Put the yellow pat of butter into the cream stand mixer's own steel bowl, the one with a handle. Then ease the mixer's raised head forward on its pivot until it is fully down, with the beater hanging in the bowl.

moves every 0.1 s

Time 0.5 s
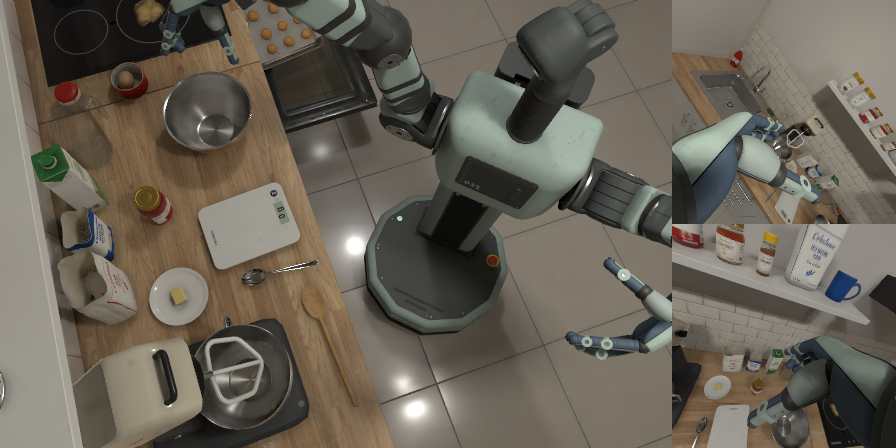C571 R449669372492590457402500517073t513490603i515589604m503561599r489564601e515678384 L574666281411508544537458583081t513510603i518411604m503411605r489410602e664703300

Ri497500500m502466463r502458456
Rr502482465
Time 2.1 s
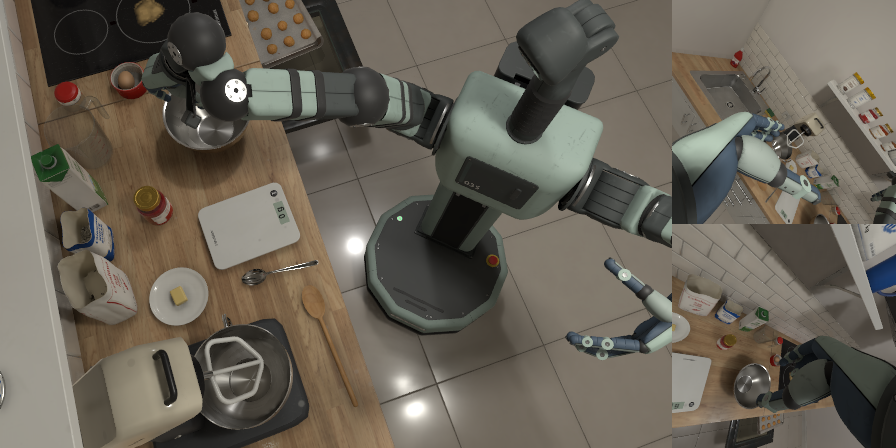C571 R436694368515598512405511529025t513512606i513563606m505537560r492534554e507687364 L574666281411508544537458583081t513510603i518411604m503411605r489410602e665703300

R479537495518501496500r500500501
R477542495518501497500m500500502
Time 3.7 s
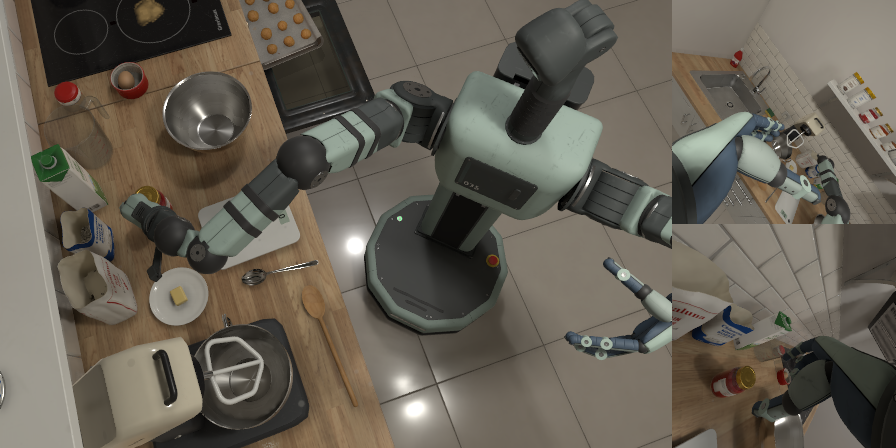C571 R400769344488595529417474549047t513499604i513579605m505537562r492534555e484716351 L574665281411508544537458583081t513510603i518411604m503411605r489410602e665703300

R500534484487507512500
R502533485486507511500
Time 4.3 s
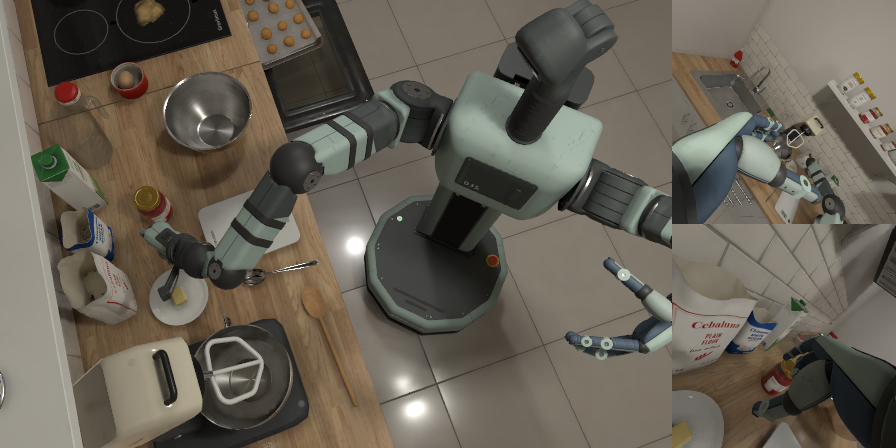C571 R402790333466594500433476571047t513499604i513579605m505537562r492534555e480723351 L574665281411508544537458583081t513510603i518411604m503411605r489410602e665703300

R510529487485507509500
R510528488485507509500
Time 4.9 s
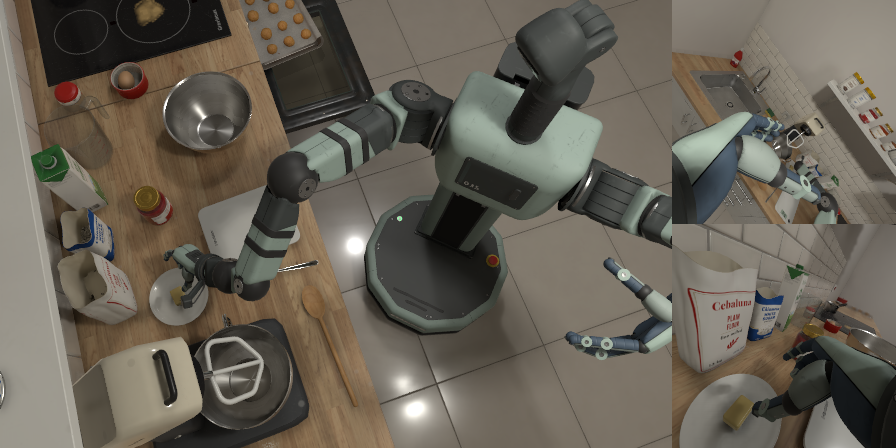C571 R408806324450584479446489584047t513499604i513579605m505537562r492534555e479729350 L574665281411508544537458583081t513510603i518411604m503411605r489410602e665703300

R511522492486505507500
R511519493487505506500
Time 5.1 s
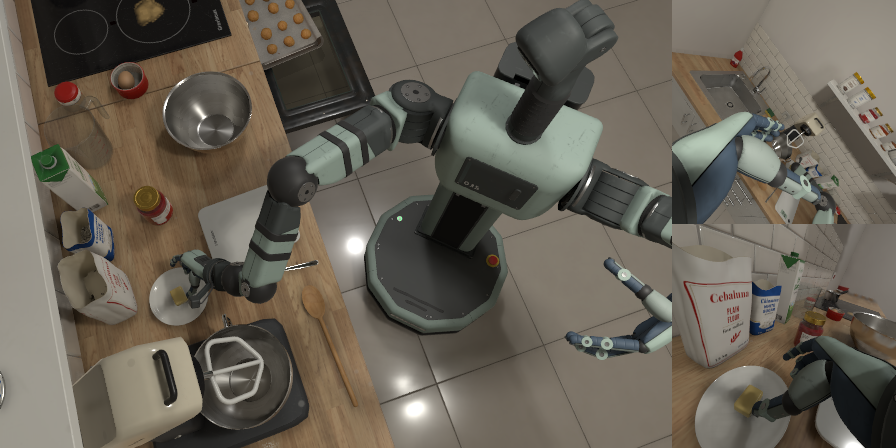C571 R410811322444578473450495586047t513499604i513579605m505537562r492534555e478732349 L574665281411508544537458583081t513510603i518411604m503411605r489410602e665703300

R510516494489504505500
R507510496493502503500
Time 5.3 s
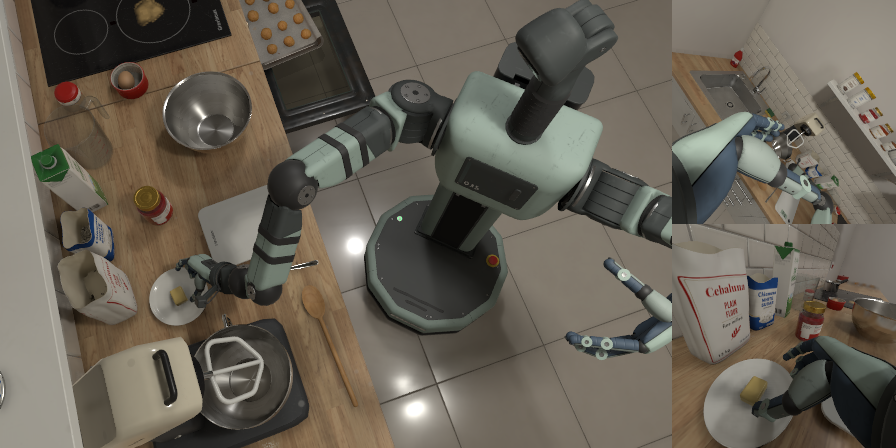C571 R411814321441575469452500588047t513499604i513579605m505537562r492534555e478734349 L574665281411508544537458583081t513510603i518411604m503411605r489410602e665703300

hold
R501500501
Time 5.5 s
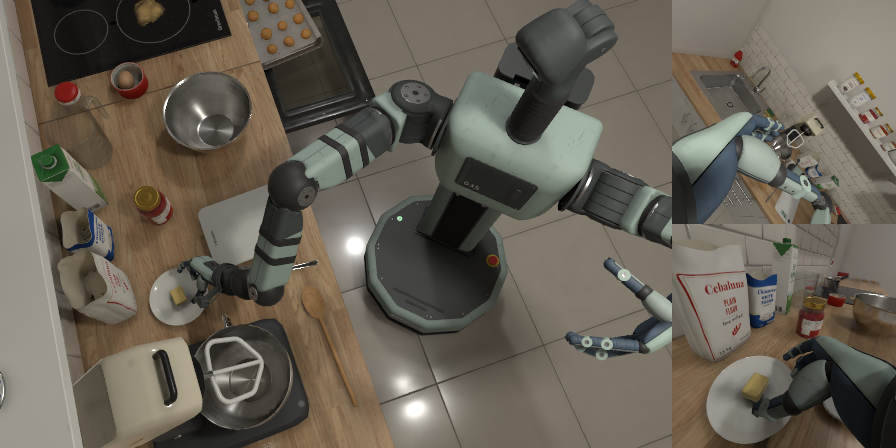C571 R412814320441574468452500588047t513499604i513579605m505537562r492534555e478735348 L574665281411508544537458583081t513510603i518411604m503411605r489410602e665703300

hold
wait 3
R500498502
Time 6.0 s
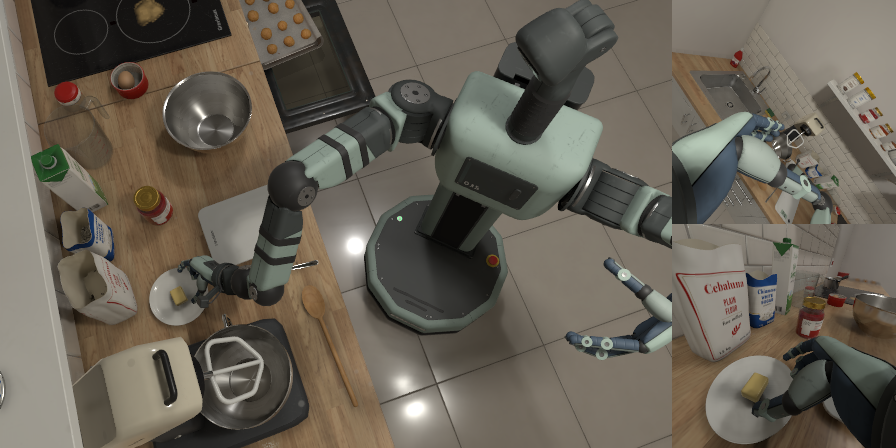C571 R412814320441574468452500588047t513499604i513579605m505537562r492534555e478735348 L574665281411508544537458583081t513510603i518411604m503411605r489410602e665703300

hold
hold
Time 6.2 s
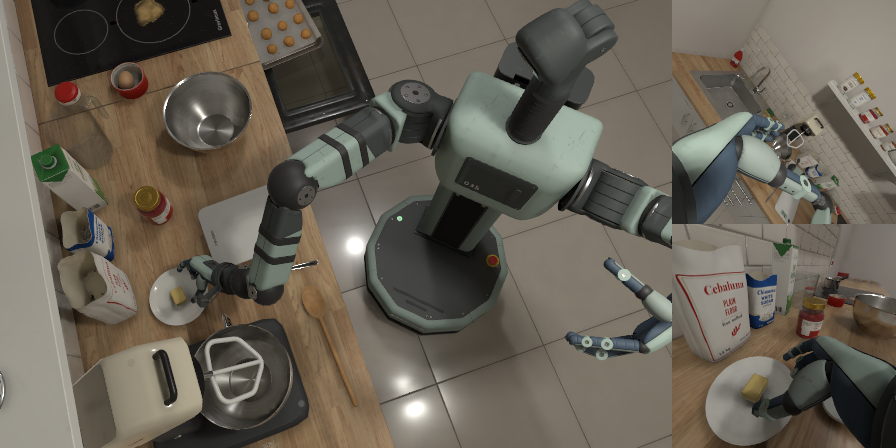C571 R412814321441574468452500588047t513499604i513579605m505537562r492534555e478735349 L574665281411508544537458583081t513510603i518411604m503411605r489410602e665703300

R500500501500500501500t500501500i500498500
R496506498499499502500t500505500i500494500
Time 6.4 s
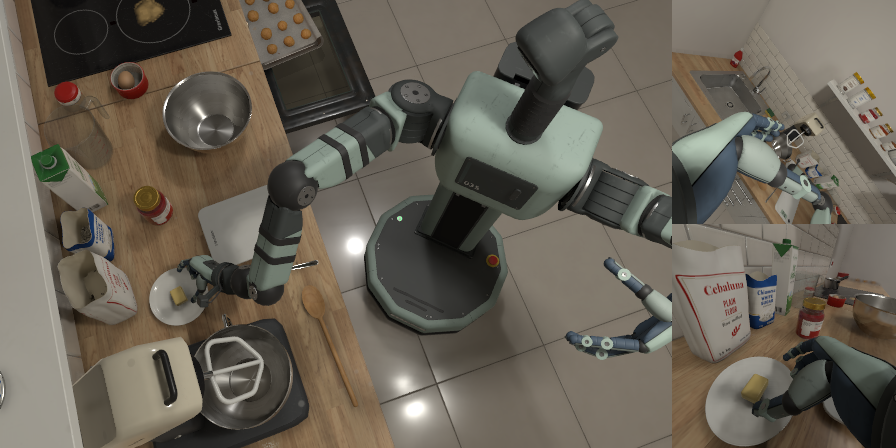C571 R411814321440573468452500588046t513499604i513578605m505537562r492534555e478735348 L574665281411508544537458583081t513510603i518411604m503411605r489410602e665703300

R491513495499498502500t500506500i500493500
R489516495499498502500t500506500i500493500
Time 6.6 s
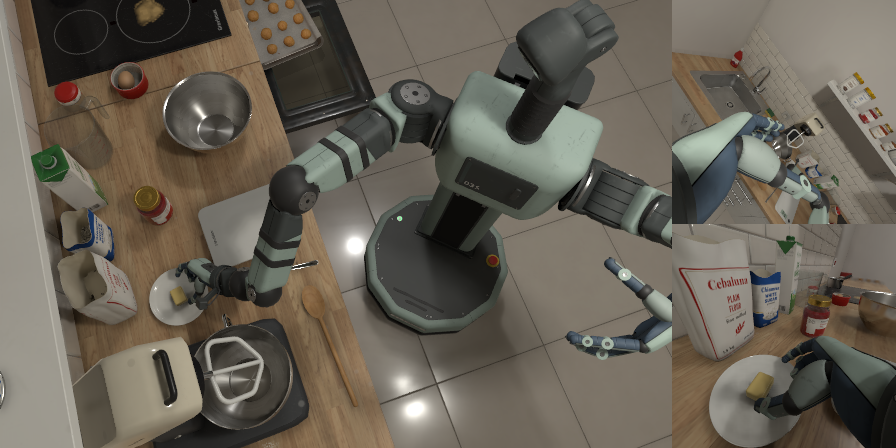C571 R409818319440572466451500587039t513503604i513573605m505537562r492534555e478738347 L575665281411508544537458583081t513510603i518411604m503411605r489410602e665703300

R489516495t500505500i500493500
R491515496499499501500t500505500i500494500
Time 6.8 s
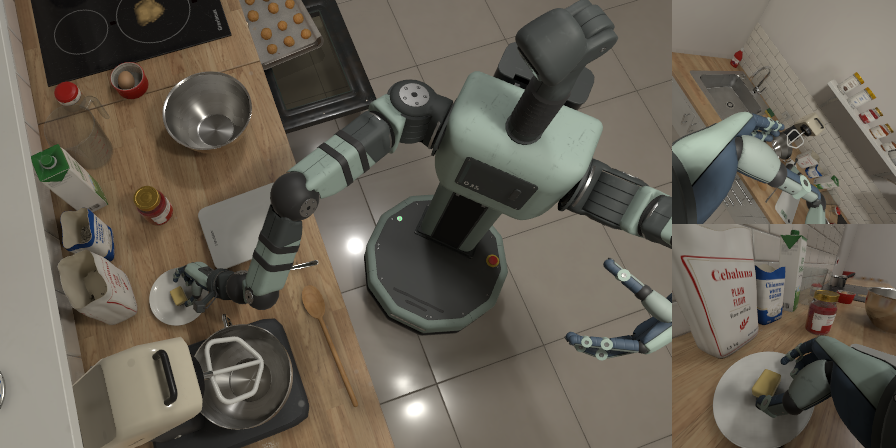C571 R406821318440572466450500587034t513506604i513569605m505537562r492534555e479742346 L574666281411508544537458583081t513510603i518411604m503411605r489410602e665703300

R494513497t500504500i500495500
R496509498t500504500i500495500
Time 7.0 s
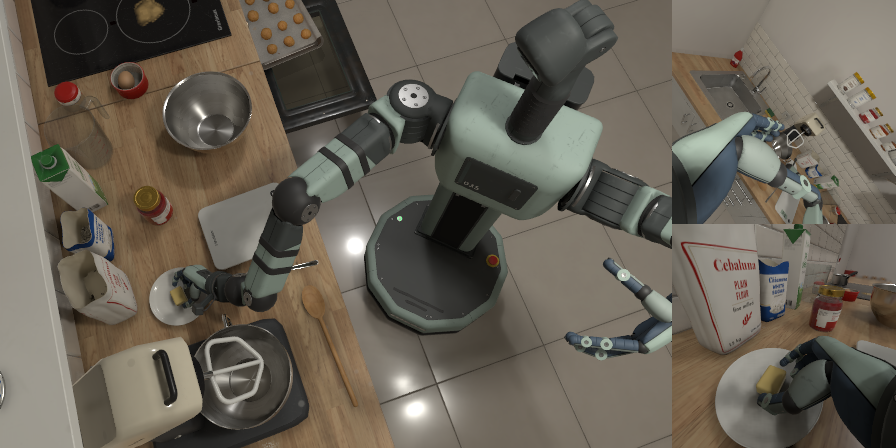C571 R405824317440572465450500587030t513509604i513566605m505537562r492534555e479746345 L574666281411508544537458583081t513510603i518411604m503411605r489410602e665703300

R497506499t500504500i500496500
R499503500t500505500i500496500
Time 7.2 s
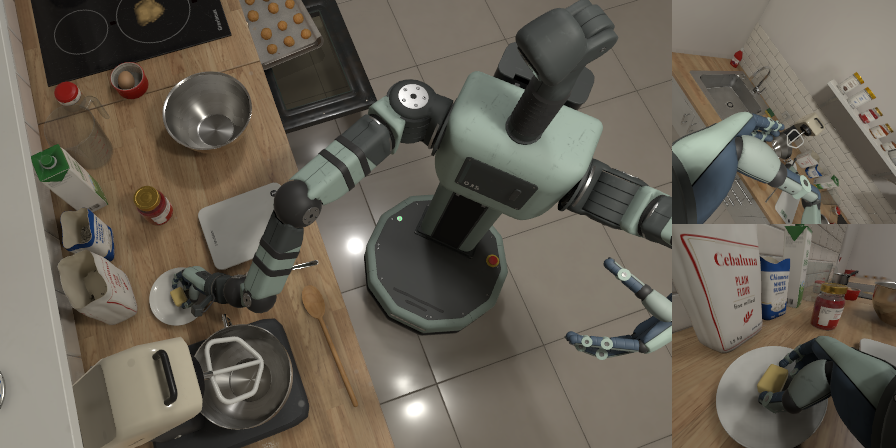C571 R404825317439571465450500587026t513511604i513563605m505537562r492534555e480748345 L574665281411508544537458583081t513510603i518411604m503411605r489410602e665703300

Rt500504500i500496500
Rt500501500i500501500
Rt500504500i500496500
Rt500509499i501491499m500500497r500500498
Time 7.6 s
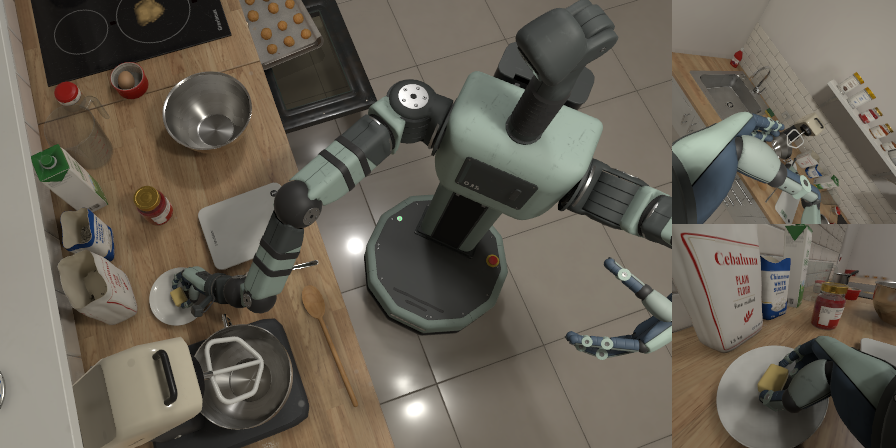C571 R405825317439571465450500587025t513513604i513563605m505537562r492534555e480748345 L574665281411508544537458583081t513510603i518411604m503411605r489410602e665703300

Rt500512498i501487497
Rm500500497r500500497
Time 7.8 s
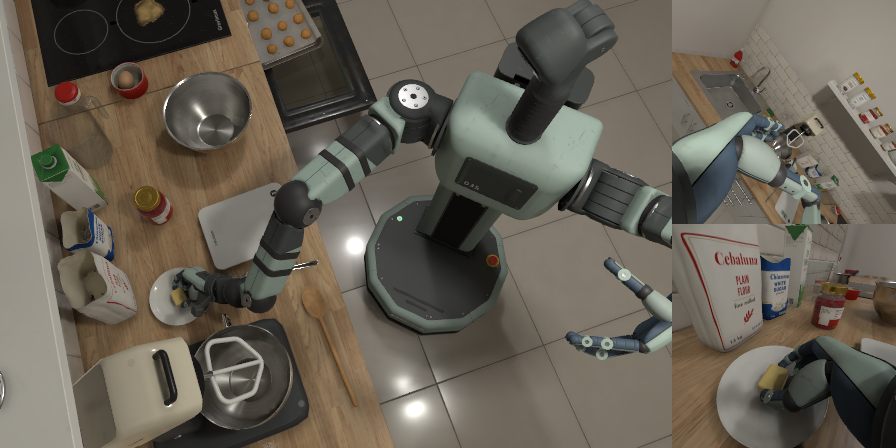C571 R405825317439571465450500587022t513514604i513561605m505537560r492534554e480748345 L574665281411508544537458583081t513510603i518411604m503411605r489410602e665703300

R500499501t501513498i501487497m500500497
R498495499500498497500r500500498
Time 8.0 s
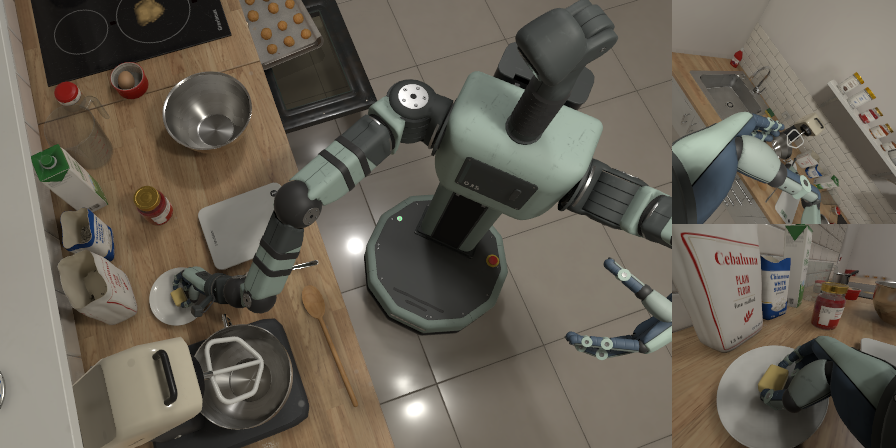C571 R404825317439571465450500587022t513514604i513560605m505537559r492534552e480748345 L574665281411508544537458583081t513510603i518411604m503411605r489410602e665703300

R496490495500495495500t501513498m500500497r500500498
R494484492499492493500r500500498
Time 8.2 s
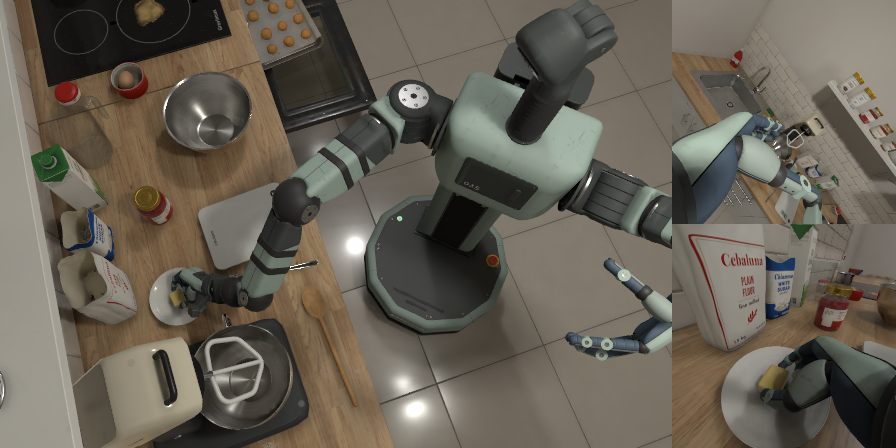C571 R404823315443574463447502585021t513514604i513560605m505537557r492534551e479746346 L574666281411508544537458583081t513510603i518411604m503411605r489410602e665703300

R493481490499489491500
R493477487499487489500m500500498r500500498
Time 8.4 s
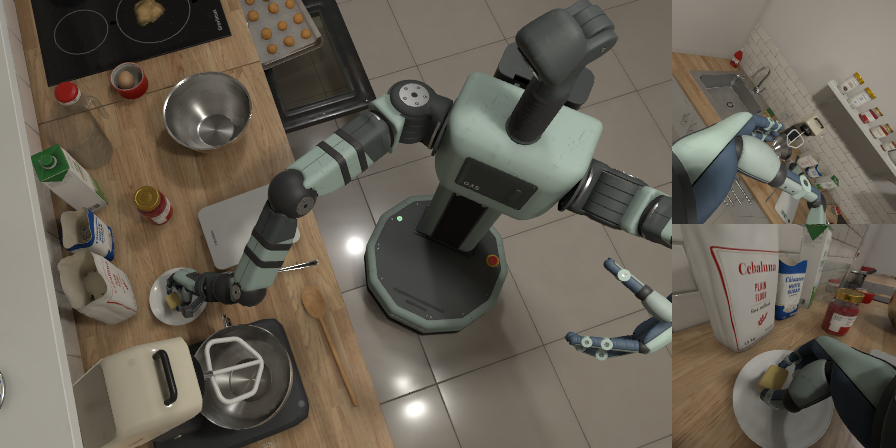C571 R402820313451577459441506581021t513515604i512560605m505537556r492534550e477741348 L574665281411508544537458583081t513510603i518411604m503411605r489410602e665703300

R493475485500486488500
R494475483500485488500
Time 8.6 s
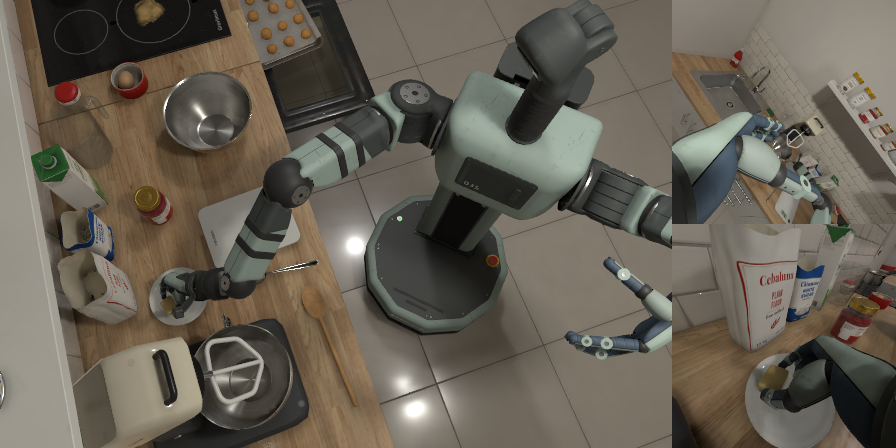C571 R401814308465581453433513573021t513515604i512560605m505537554r492534549e475735352 L574665281411508544537458583081t513510603i518411604m503411605r489410602e665703300

R495476483499485489500m500501498r500501499
R497476483499484490500
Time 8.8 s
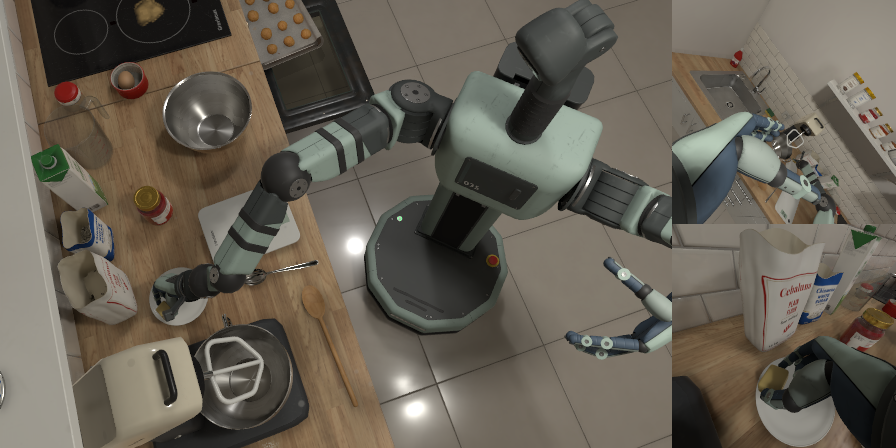C571 R400811305474583450428517567021t513515604i512560605m505537554r492534549e475734353 L574665281411508544537458583081t513510603i518411604m503411605r489410602e665703300

R498477483498483491500
R499477484498483492500r500501499
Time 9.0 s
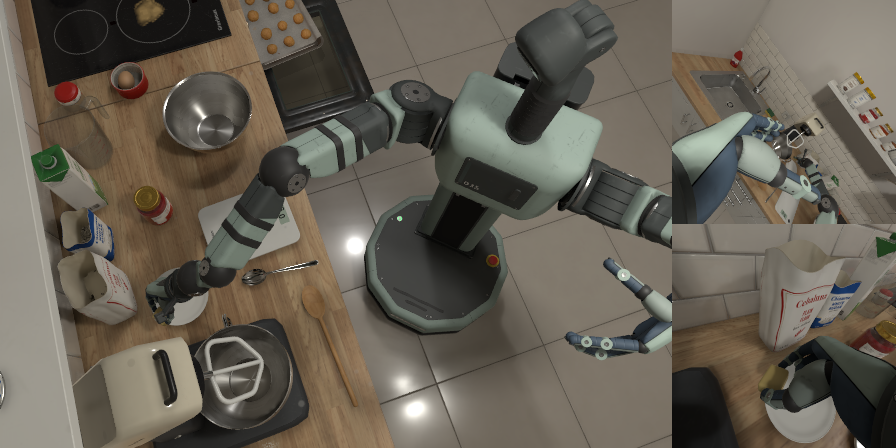C571 R400806301486584447421523557022t513515604i512560605m505538553r492535548e474732355 L574665281411508544537458583081t513510603i518411604m503411605r489410602e665703300

R500478486498483493500
R501480488498482494500
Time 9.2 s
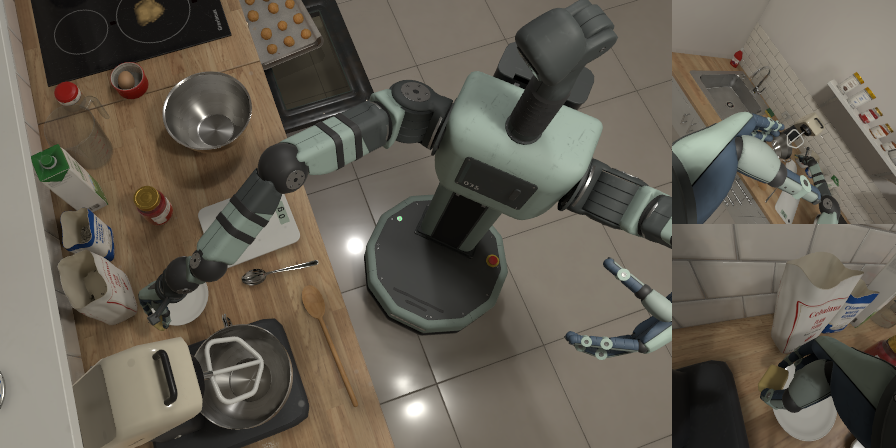C571 R400801298497584445416528547022t513515604i512560605m505538553r492535547e474731356 L574665281411508544537458583081t513510603i518411604m503411605r489410602e665703300

R502481489497482495500
R503482489497482495500
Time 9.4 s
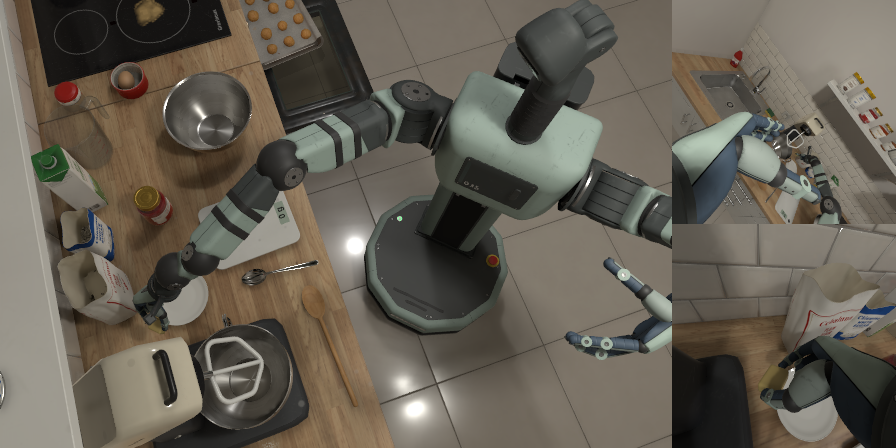C571 R401798296508583444412532535022t513515604i512560605m505538553r492536547e473731357 L574665281411508544537458583081t513510603i518411604m503411605r489410602e665703300

R504482490497482496500
R505484492496482497500
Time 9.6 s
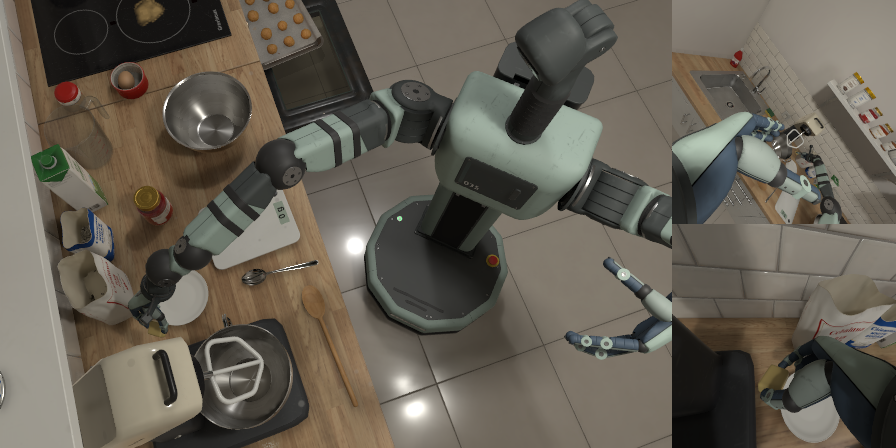C571 R402794293518581444409535523022t513515604i512560605m505538553r492536547e473731358 L574665281411508544537458583081t513510603i518411604m503411605r489410602e665703300

R506484493495482498500
R508484494496481499500
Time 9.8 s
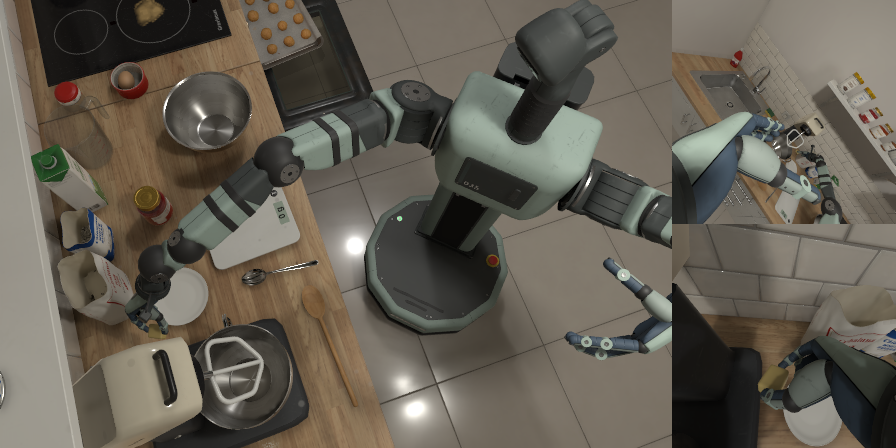C571 R403791291526579445408537509022t513515604i512560605m505538553r492536547e472731359 L574665281411508544537458583081t513510603i518411604m503411605r489410602e665703300

R509484495496481499500
R510485496495482499500
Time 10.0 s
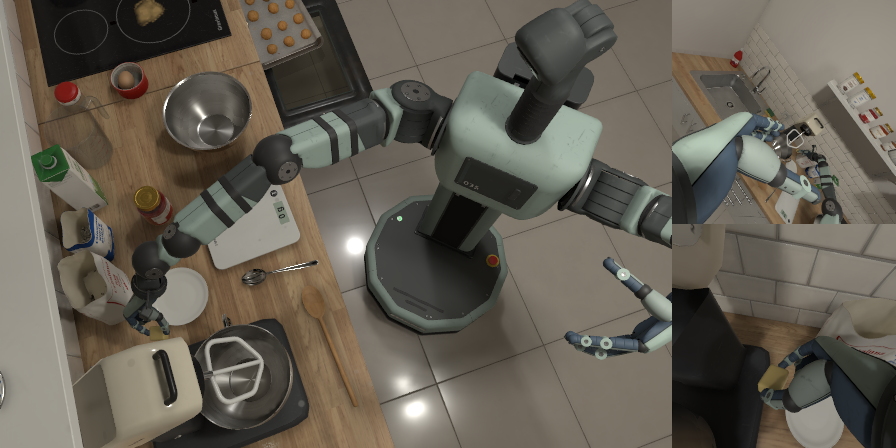C571 R405788290534578447408538496022t513515604i512560605m505538553r492536547e471732360 L574665281411508544537458583081t513510603i518411604m503411605r489410602e665703300

R512485496495482500500
R513484496495482501500
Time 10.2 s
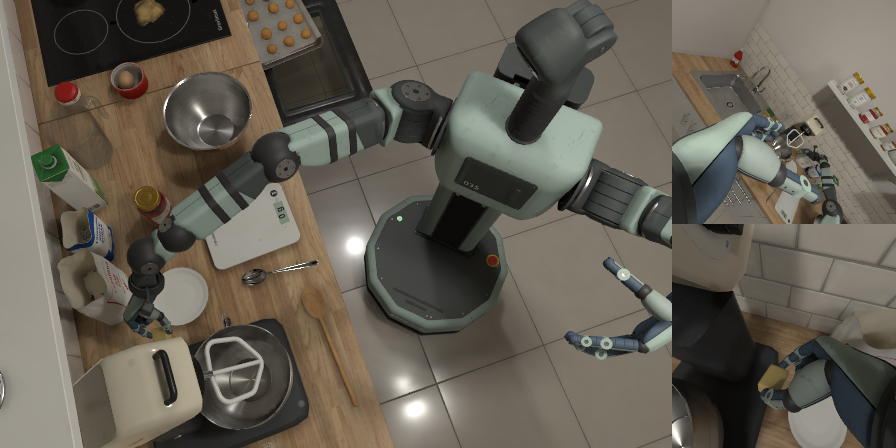C571 R407785289541576449409538482022t513515604i512560605m505538553r492536547e470732362 L574665281411508544537458583081t513510603i518411604m503411605r489410602e665703300

R514484497495482501500
R516484497495482501500
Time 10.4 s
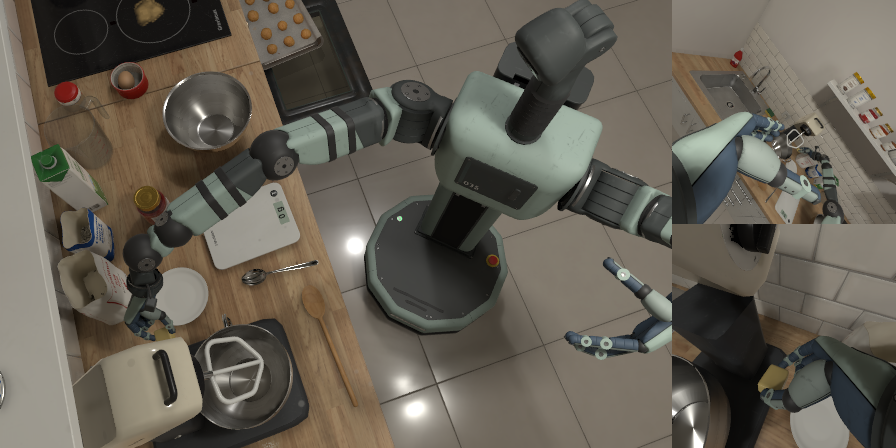C571 R410782288547574452412536469022t513515604i512560605m505538553r492536547e470732363 L574665281411508544537458583081t513510603i518411604m503411605r489410602e665703300

R517484497495482501500
R518484497494482502500
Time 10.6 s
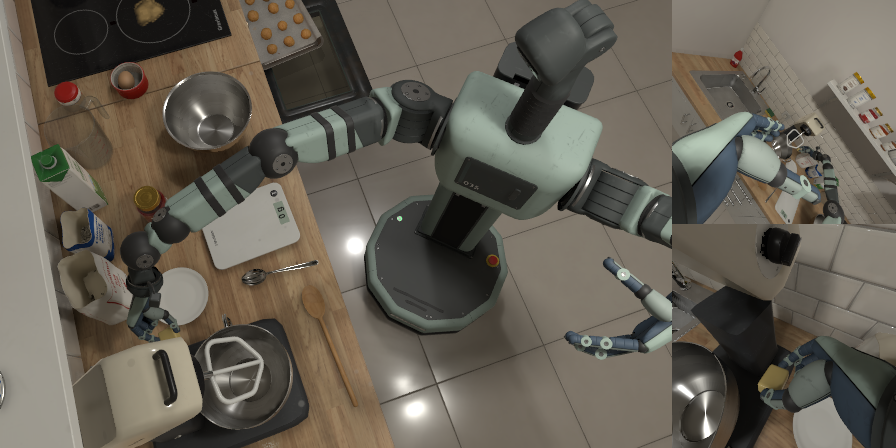C571 R413778287552573456417534456022t513515604i512560605m505538553r492536547e469732363 L574665281411508544537458583081t513510603i518411604m503411605r489410602e665703300

R519486497495483502500
R519488497496484502500
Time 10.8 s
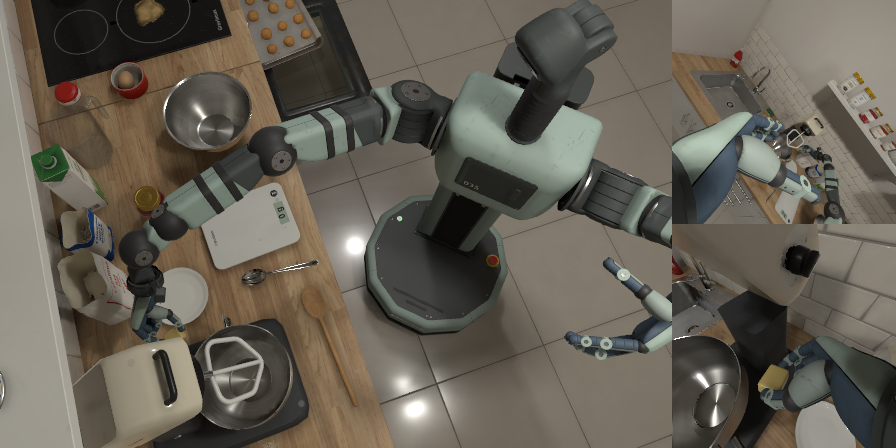C571 R417776286556573460422531445022t513515604i512560605m505538553r492536547e469732364 L574665281411508544537458583081t513510603i518411604m503411605r489410602e665703300

R517490497496486502500
R516492497496488502500t500513498r500501499
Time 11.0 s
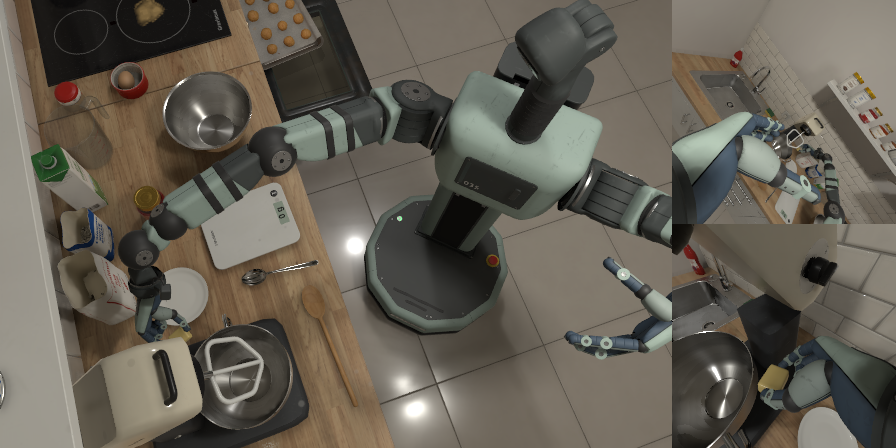C571 R420774285559573465428528436022t513515604i512560605m505538553r492536547e469732364 L574665281411508544537458583081t513510603i518411604m503411605r489410602e665703300

R514493498497490502500
R509495499
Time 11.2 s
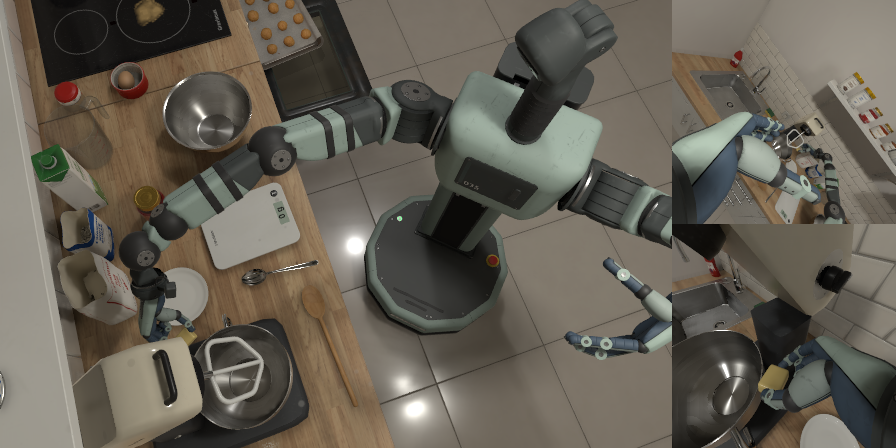C571 R423772285560573468433525431022t512515604i512560605m505538553r492536547e469732364 L574665281411508544537458583081t513510603i518411604m503411605r489410602e665703300

hold
hold
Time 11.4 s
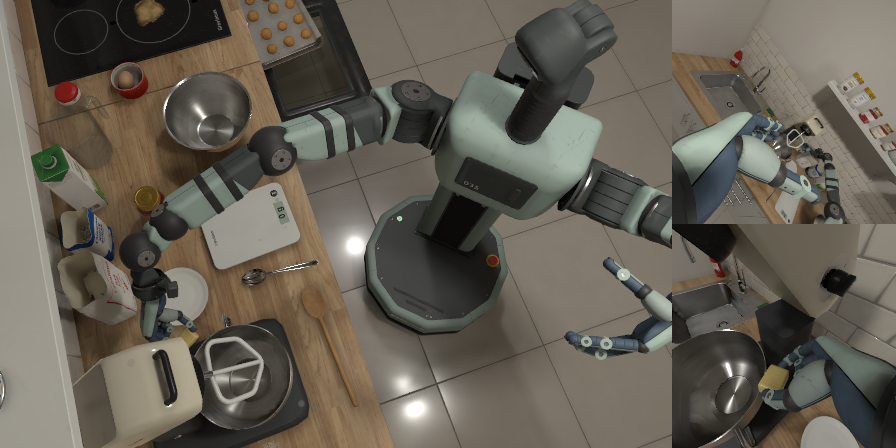C571 R423772284561573468433525430022t512515604i512560605m505538553r492537546e469732364 L574665281411508544537458583081t513510603i518411604m503411605r489410602e665703300

R502499502
hold
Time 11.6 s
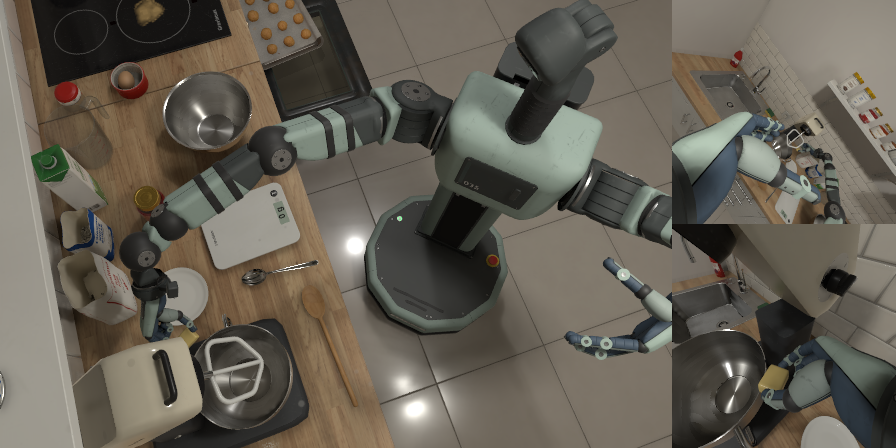C571 R423772285561573468433525430022t512515604i512560605m505538553r492537546e469732364 L574665281411508544537458583081t513510603i518411604m503411605r489410602e665703300

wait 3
R503499501
R504499501
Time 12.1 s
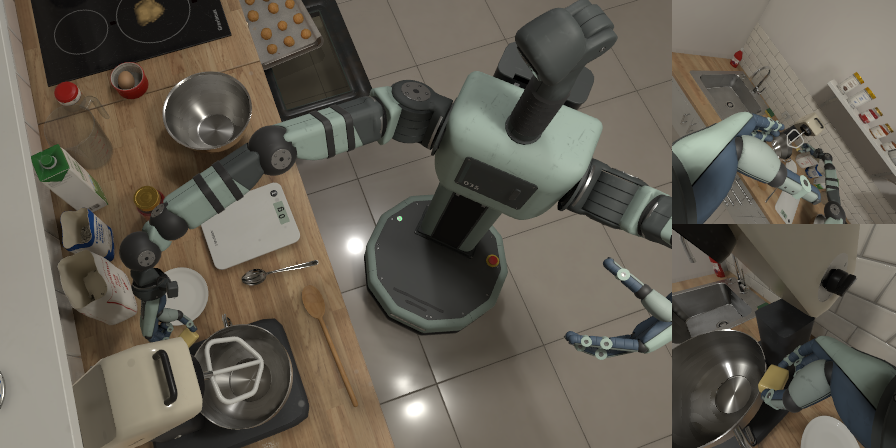C571 R423772285561573468433525430022t512515604i512560605m505538553r492537546e469731365 L574665281411508544537458583081t513510603i518411604m503411605r489410602e665703300

hold
hold
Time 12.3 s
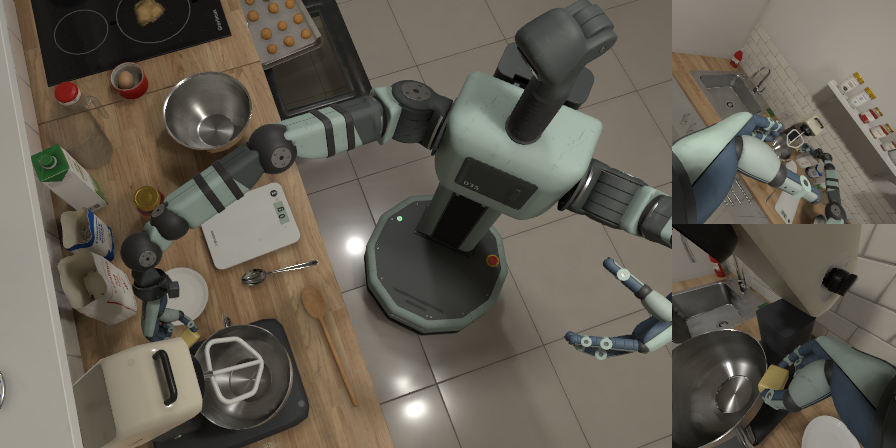C571 R424772284561573468433525430022t512515604i512560605m505538553r492537546e469731365 L574665281411508544537458583081t513510603i518411604m503411605r489410602e665703300

hold
R508498499499495501500
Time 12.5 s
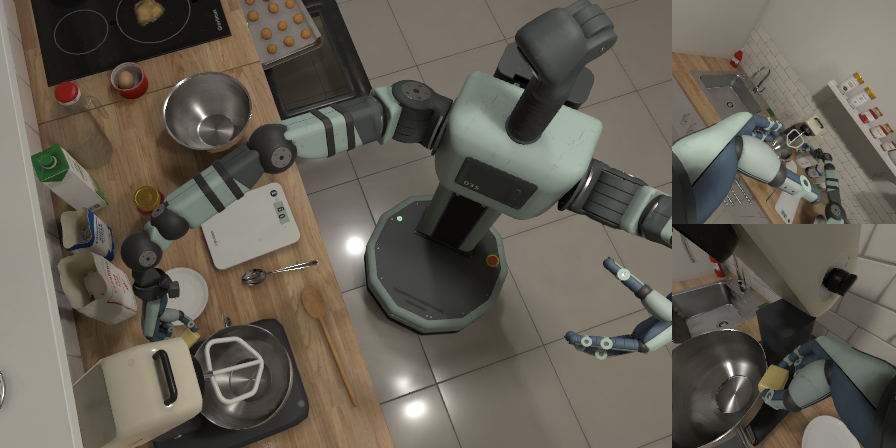C571 R424772285561573468433525430022t512515604i512560605m505538553r492537546e469731365 L574665281411508544537458583081t513510603i518411604m503411605r489410602e665703300

R514497496498490502500
R520498493497487503500
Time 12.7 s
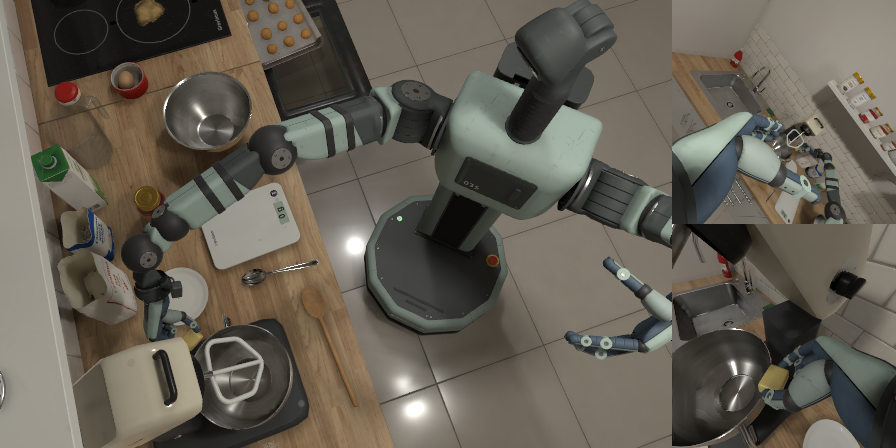C571 R426772284562573471438523425022t512515604i512560605m505538553r492537546e469732364 L574665281411508544537458583081t513510603i518411604m503411605r489410602e665703300

R523499491497486504500
R526500490497484505500
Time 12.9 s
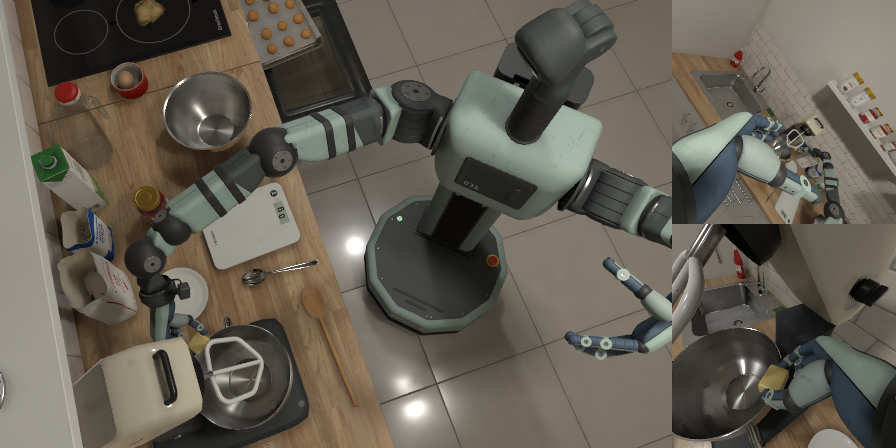C571 R430772282562574476445520419022t512515604i512560605m505538553r492537546e470732363 L574665281411508544537458583081t513510603i518411604m503411605r489410602e665703300

R528503490497483506500
R528509490498482506500
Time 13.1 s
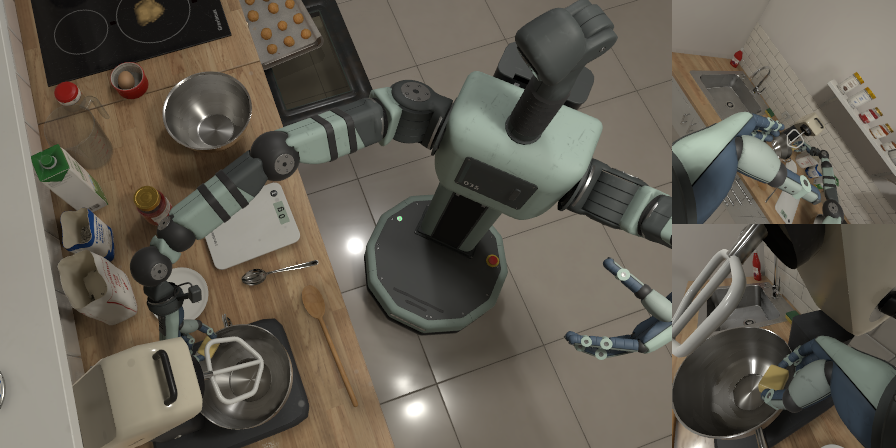C571 R436772279562577482455516412022t512515604i512560605m505538553r492537546e470732362 L574665281411508544537458583081t513510603i518411604m503411605r489410602e665703300

R527513490498482506500
R526519490498483507500
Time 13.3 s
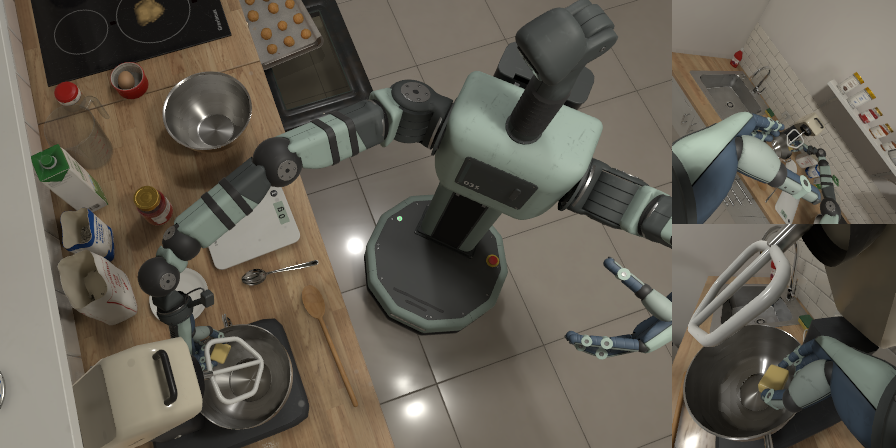C571 R442776277559580490469512406022t512515604i512560605m505538553r492537546e472735358 L574665281411508544537458583081t513510603i518411604m503411605r489410602e665703300

R526524491499484508500
R525530492500485508500
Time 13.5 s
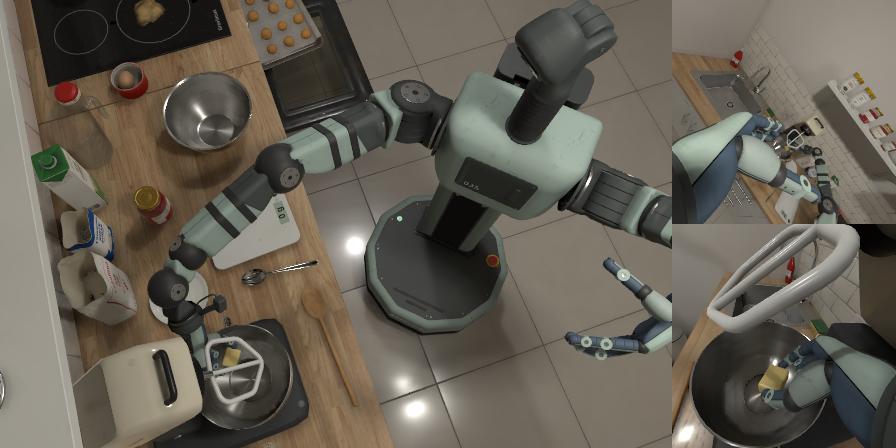C571 R446780275556582495476511403022t512515604i512560605m505538553r492537546e472735356 L574666281411508544537458583081t513510603i518411604m503411605r489410602e665703300

R524533493501486508500
R521534493503488508500
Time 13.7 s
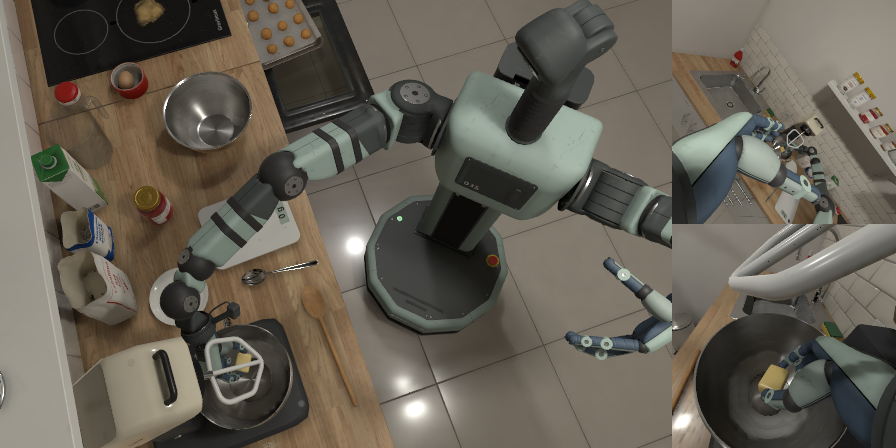C571 R450788273552586502486510402022t512515604i512560605m505538553r492537546e474738353 L574665281411508544537458583081t513510603i518411604m503411605r489410602e665703300

R519534493504490507500
R517534494504492507500
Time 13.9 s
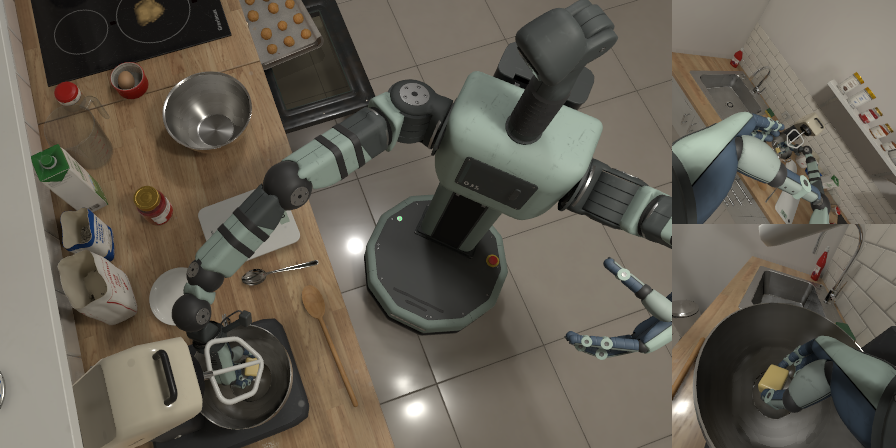C571 R454795272547588508493513401022t512515604i512560605m505538553r492537546e476741350 L574665281411508544537458583081t513510603i518411604m503411605r489410602e665703300

R515532495504494507500
R512526497503495506500
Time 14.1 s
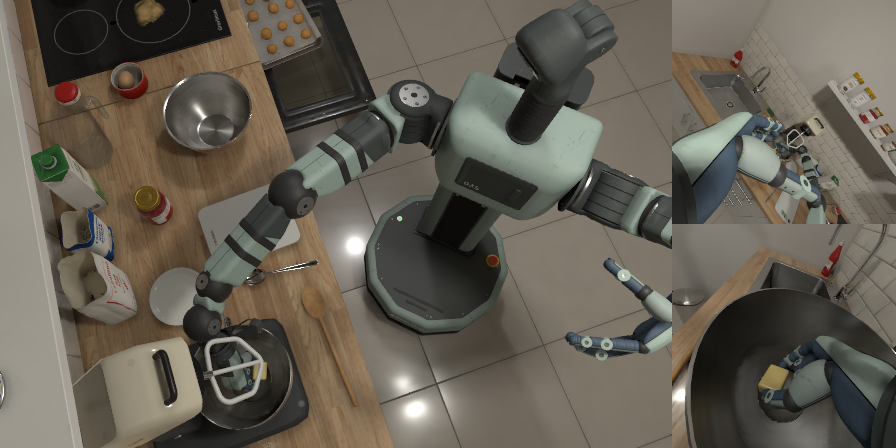C571 R457802270542590513497515401022t512515604i512560605m505538553r492537546e478743347 L574666281411508544537458583081t513510603i518411604m503411605r489410602e665703300

R510522499503497505500
R508517500502498503500
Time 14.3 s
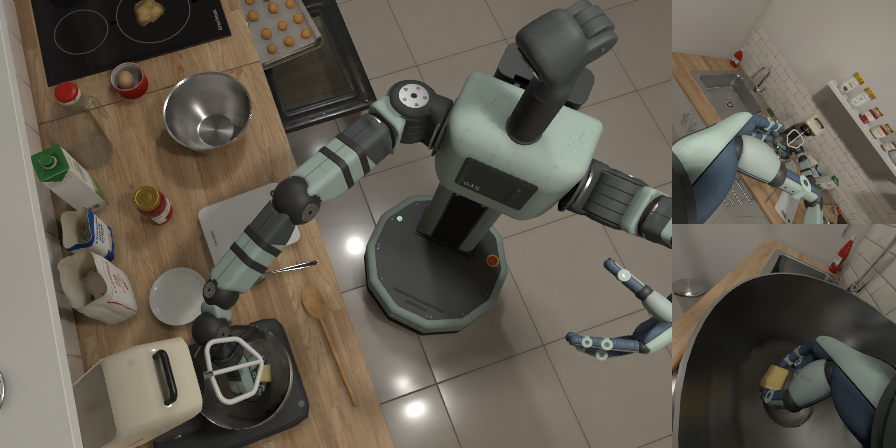C571 R458807270538591516499518402022t512515604i512560605m505538553r492537546e479745345 L574666281411508544537458583081t513510603i518411604m503411605r489410602e665703300

R506513500502498502500
R504507501
